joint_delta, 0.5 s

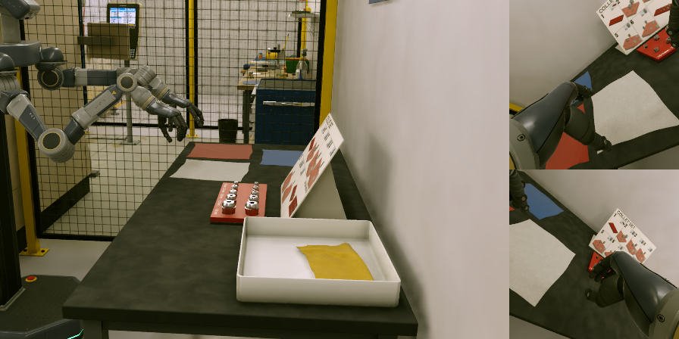R joints 24 61 -40 82 22 -81 23, 665 -184 163, 21 0 -98, 98 0 21, 22, tips 15 28 124, 21 65 126, 4 65 125, -12 65 121, -27 68 109. L joints 13 89 -83 71 44 -72 63, 664 20 163, 21 0 -98, -98 0 -21, 96, tips 15 12 123, 21 -106 124, 4 -106 125, -12 -107 121, -28 -104 102. Torso joints 543. Base. Camera 1012 -1940 554, -4 96 -27, 100 5 2

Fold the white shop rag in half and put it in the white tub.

R500500500501500499500499i500501500m500501500l500500500 L501500500501500499500500t500500500i500501500m500500500r500500500l500500500 B497509500
